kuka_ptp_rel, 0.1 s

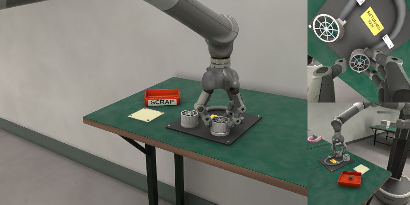R joints 53 76 8 48 -27 66 -2, 531 -565 53, 0 0 -100, 46 -89 1, 52, tips 0 -36 176, 30 25 176, 0 39 178, -30 24 176. Torso joints 869. Camera -487 -722 508, 88 32 -36, 33 -94 -5

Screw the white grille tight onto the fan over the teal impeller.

PTP_REL {A1 -0.84, A2 -0.25, A3 -2.06, A4 0.41, A5 2.45, A6 -0.49, A7 10.74}
GRIP(37.0)
